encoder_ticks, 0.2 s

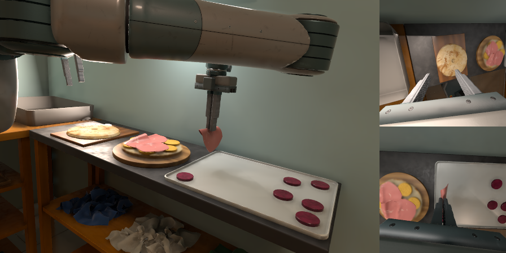R joints 89 60 -84 106 -90 94 -113, 574 -374 135, 0 0 -100, -35 -94 0, 3. L joints 105 44 -100 76 -65 88 20, 684 291 225, -6 -26 -96, -21 -94 27, 80. Torso joints 656. Base. Camera -198 -564 307, 92 32 -22, 34 -94 8
3057,2730,1089,3256,1028,3122,757,3,3242,2545,914,2918,1307,3045,2273,80,656,0,0,2048

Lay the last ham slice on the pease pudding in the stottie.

3061,2665,1081,3299,1035,3116,864,5,3242,2544,914,2917,1308,3045,2272,80,656,0,0,2048
